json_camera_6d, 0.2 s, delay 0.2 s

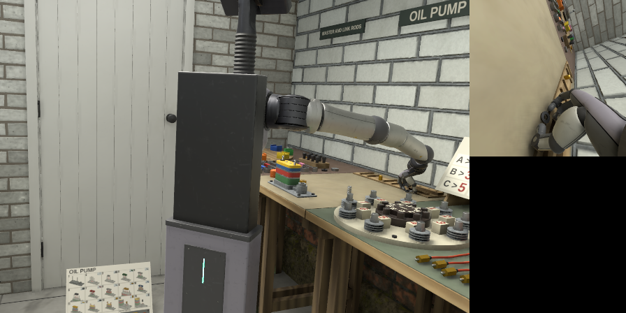R 680 140 1582, 24 93 27, -27 -20 94, 17, tips 14 19 90, 14 60 91, 5 37 63, -8 34 56. Base. Camera 1203, 6 -99 -16
{"arm": {"position": [0.680, 0.140, 1.582], "rotation": [-0.931, 0.301, -0.207, -0.274, -0.202, 0.940], "gripper": 0.017, "thumb": [0.014, 0.019, 0.090], "index": [0.014, 0.060, 0.091], "middle": [0.005, 0.037, 0.063], "ring": [-0.008, 0.034, 0.056]}, "base": [0.000, 0.000, 0.000]}

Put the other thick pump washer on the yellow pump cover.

{"arm": {"position": [0.680, 0.141, 1.583], "rotation": [-0.931, 0.302, -0.207, -0.275, -0.201, 0.940], "gripper": 0.010, "thumb": [0.015, 0.024, 0.090], "index": [0.015, 0.055, 0.091], "middle": [0.005, 0.037, 0.063], "ring": [-0.008, 0.034, 0.056]}, "base": [0.000, 0.000, 0.000]}
